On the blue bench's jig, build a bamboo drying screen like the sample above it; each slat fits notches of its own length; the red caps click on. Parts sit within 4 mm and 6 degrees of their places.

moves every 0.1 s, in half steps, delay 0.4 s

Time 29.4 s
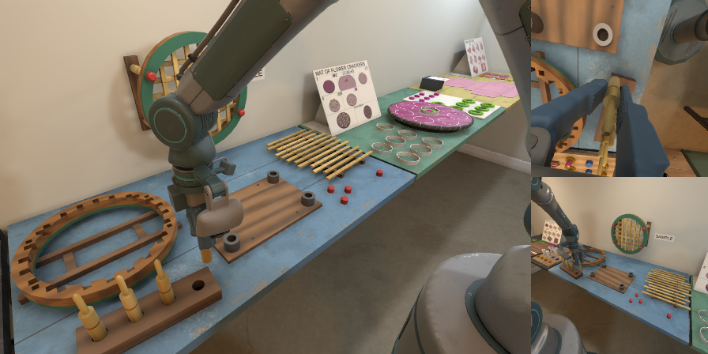C533 R470599347500600500555500417020e542475324

R550488621
R550490618
R550494618
R550496621
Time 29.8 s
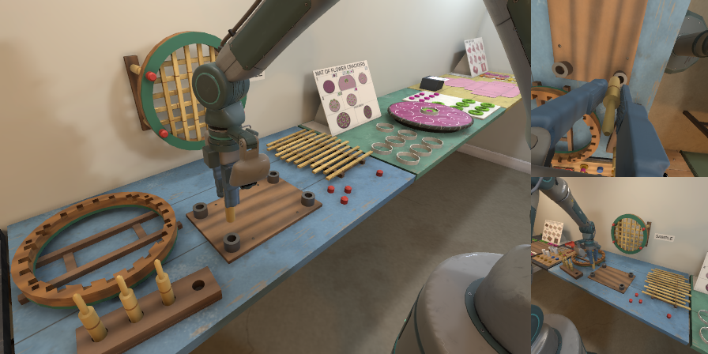C533 R480594373499600499555500417020e548474335

R550498621500500500500
R548502620
R547508619
R547514612
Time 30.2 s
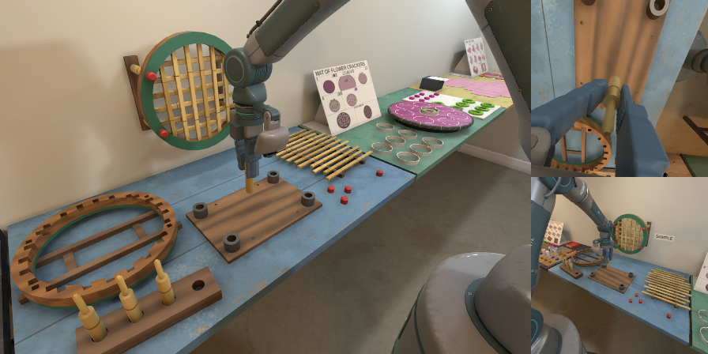C533 R489592396500600499555500417020e552477347

R538524589
R524532561
R512532529
R505526508
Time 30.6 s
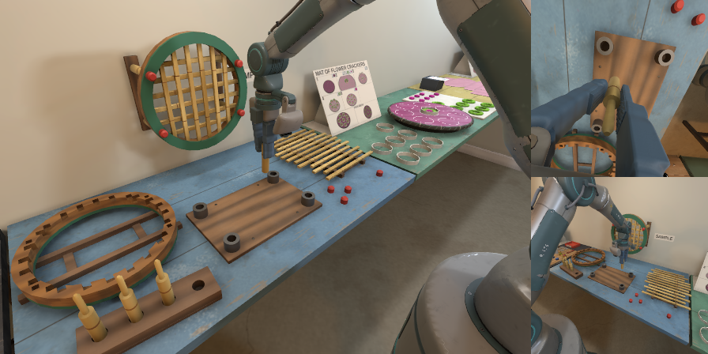C533 R499593422500600498555499417020e554485361

R499514497
hold
hold
R502498497
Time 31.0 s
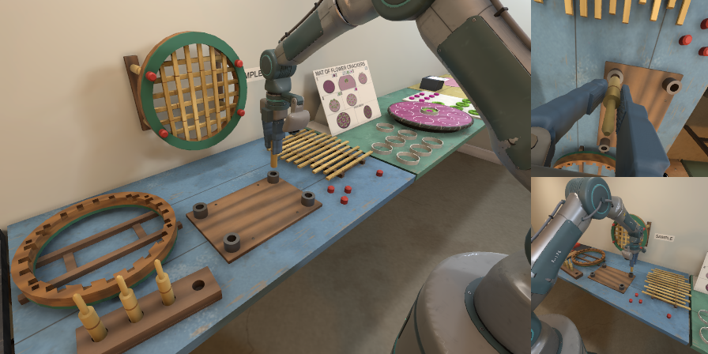C533 R506599440500600499555499417020e555493370

hold
R501504496
R499510494
R499514494
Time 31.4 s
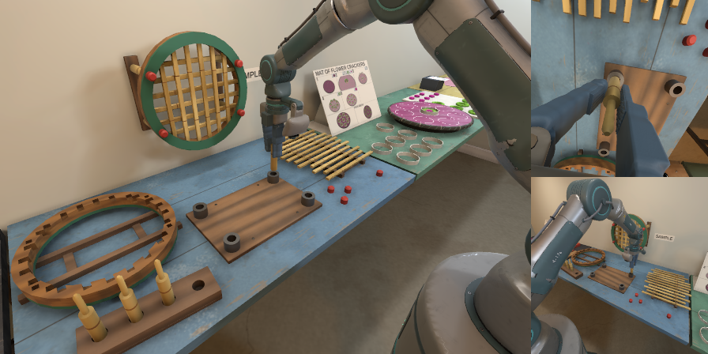C533 R506602440500600500555500417020e554493371

R501514498
R501514498
R501514498
R501516498
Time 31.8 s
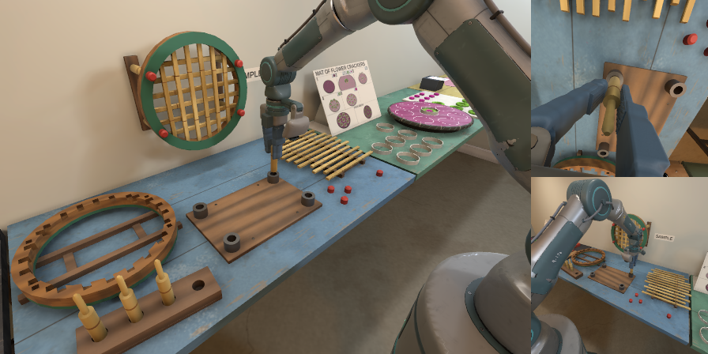C533 R506603440500600499555500417020e554494371

R503518499
R503520499
R501520498
R501512498
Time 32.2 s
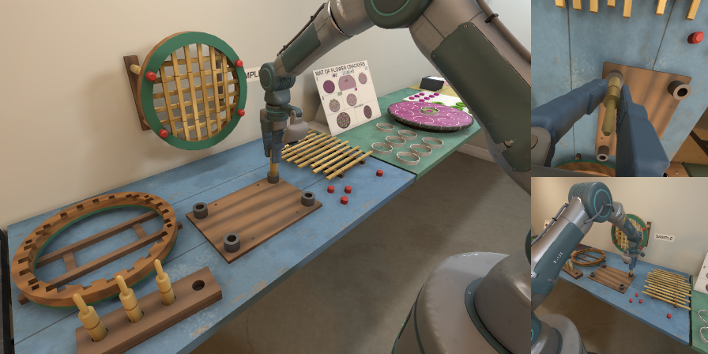C533 R506607439500600499555500417020e553495372

hold
hold
hold
hold
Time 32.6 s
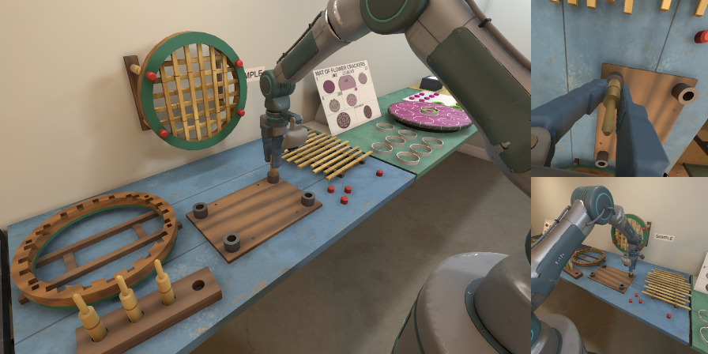C533 R506611439500600499555500417020e553497373

hold
hold
hold
R501498498500500500515
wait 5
R502494497
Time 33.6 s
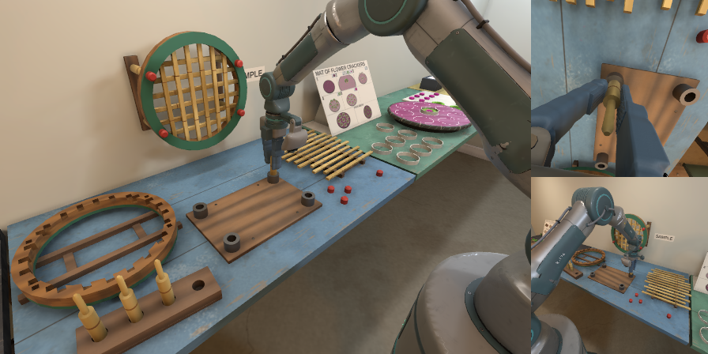C533 R506612439500600499555499417020e552497373

R503492495
R504484493
R503472495
R501456498
R501444498
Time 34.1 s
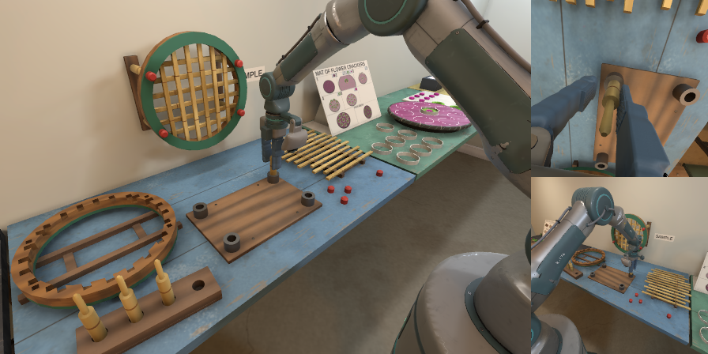C533 R506612439500600499555499417035e552497373

R501438498
R501436498
R499438494
R497442491
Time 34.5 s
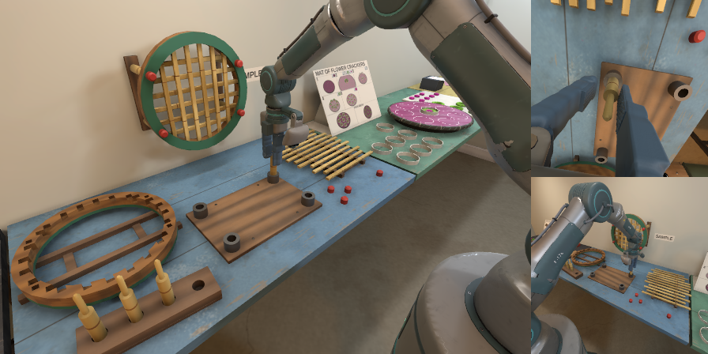C533 R506607439500600499555500417035e554494371

R488448471
R474456440
R461462413
R452468397
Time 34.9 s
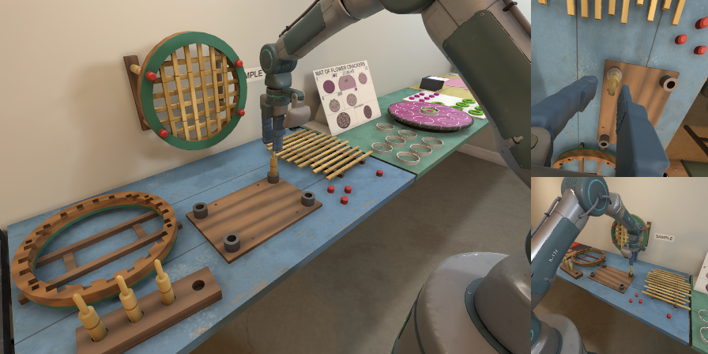C533 R506594438500600499555500417035e556489368

R451474392500500500500
R449478391
R449480391
R449482391
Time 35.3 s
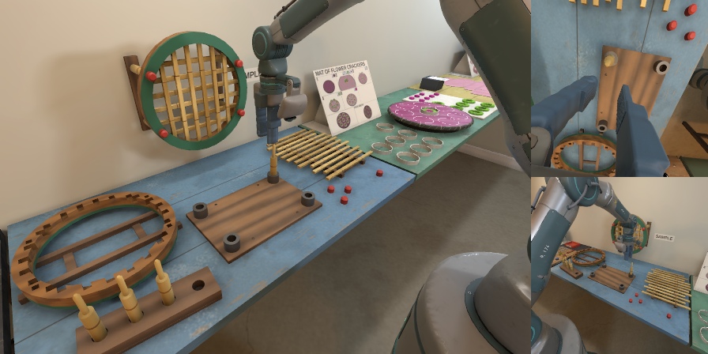C533 R501584427500600500555500417035e556482359

R450484389
R450488389
R450490389
R450490389
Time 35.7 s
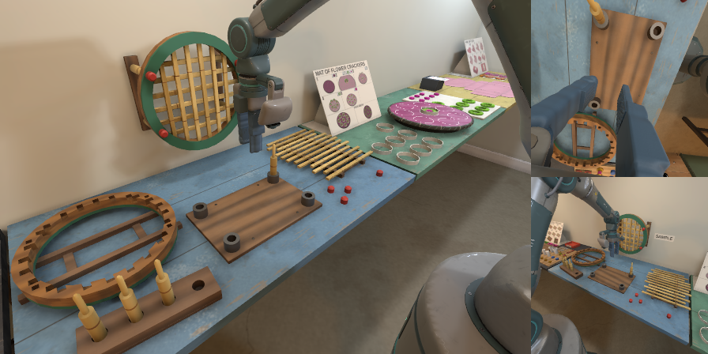C533 R491580406500600500555500417035e554475346

R450492389
R450494389
R450496389
R450498389500500500500
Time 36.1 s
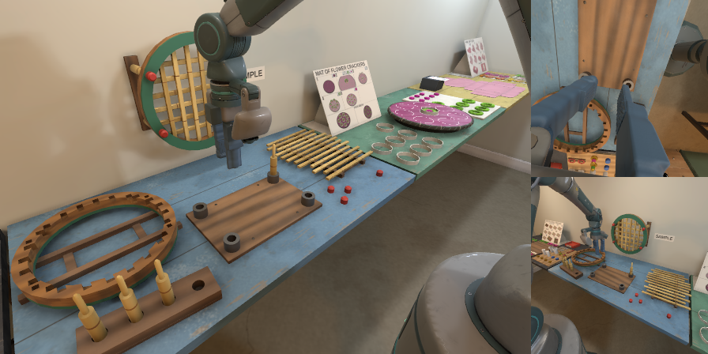C533 R478577380500600500555500417035e552472334

R449502391
R451508392
R456514402
R466522421
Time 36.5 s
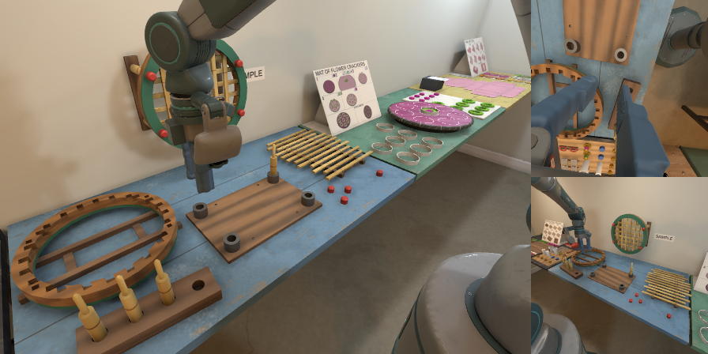C533 R467576355500600500555500417035e548471325

R478526450
R493526478
R500518496
R503508499
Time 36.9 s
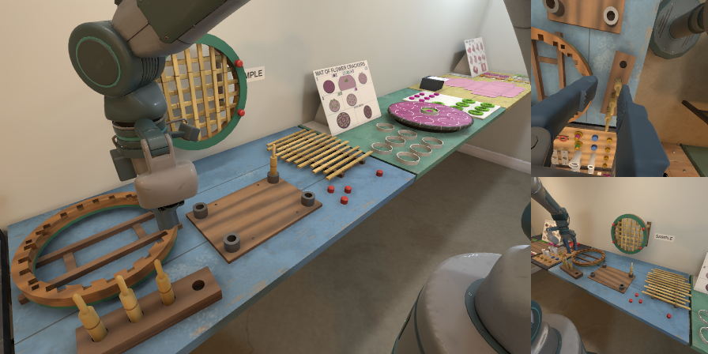C533 R456579332501600501555500416035e541474316

hold
hold
hold
hold
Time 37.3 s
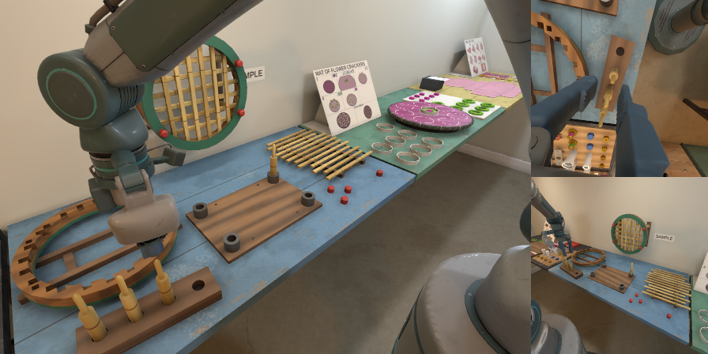C533 R453584325501600500555500416035e537477314

hold
R504496501
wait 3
R503508499
R503520499
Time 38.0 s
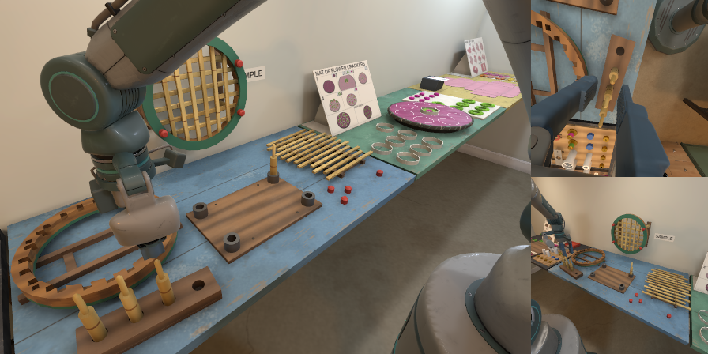C533 R453585325500600500555500417035e537477314

R503540499
R503558499
R503574499
R503576499
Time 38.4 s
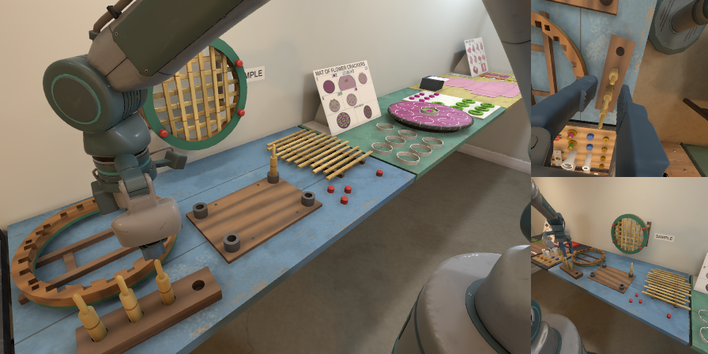C533 R453586325500600500555500417035e537477314

R503568499
R504558501
R503542502
R501530503
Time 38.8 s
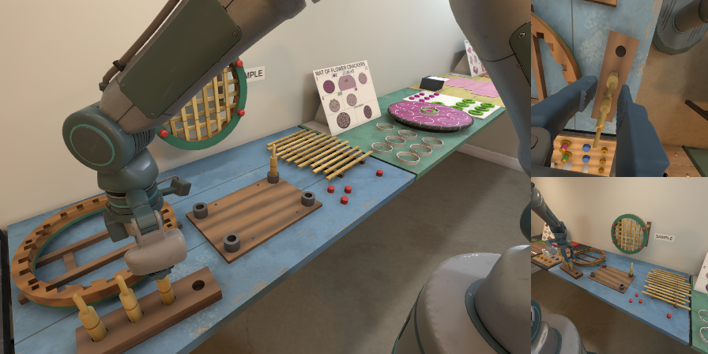C533 R453600325501600500555500417035e532481315

R499514502
hold
hold
R503496499499500502475
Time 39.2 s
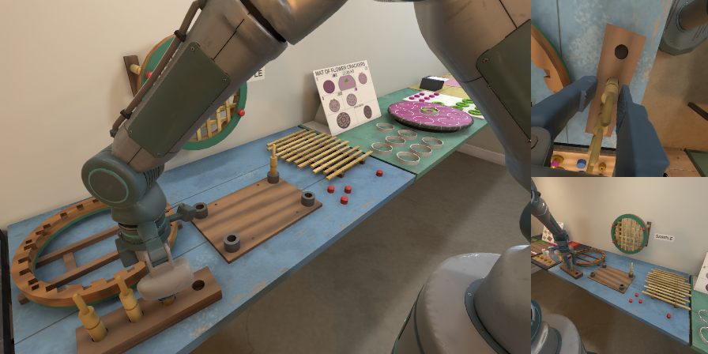C533 R453612326500600500555500417035e526486316

R503496499
hold
hold
hold
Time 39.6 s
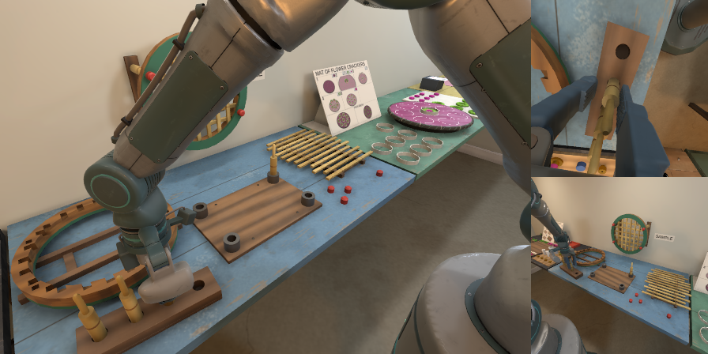C533 R453613326500600500555500417035e525488316

hold
hold
hold
R503484499
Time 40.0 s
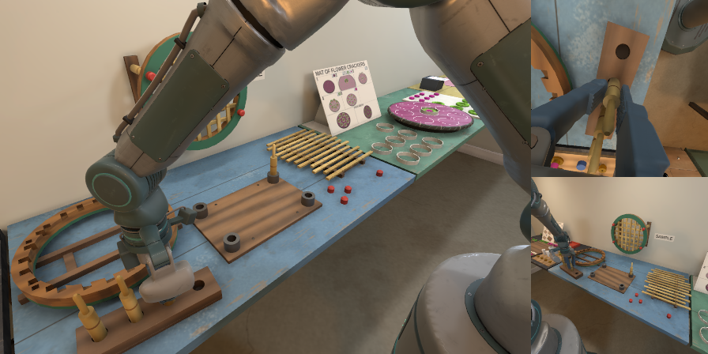C533 R453613326500600500555500417020e526487316

R503470499
R504456501
R510450507
R528448527
R551454550
R573460571
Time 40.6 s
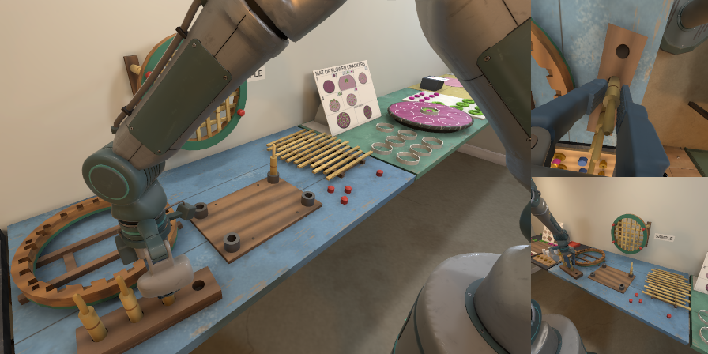C533 R453610326500600499555500417020e527486316

R585466586
R590474592
R592480593
R592482593
